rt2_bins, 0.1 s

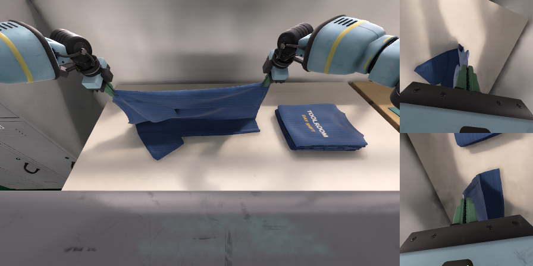R 664 -282 1046, 35 0 -94, -94 1 -35, 4. L 606 354 1041, 28 -1 -96, 96 1 28, 4. Base. Head 0 52. Camera 92 0 1432, 62 0 -79, 0 -100 0

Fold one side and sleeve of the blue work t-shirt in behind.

0 121 128 122 128 130 128 250 121 128 121 130 130 128 255 128 128 128 128 128
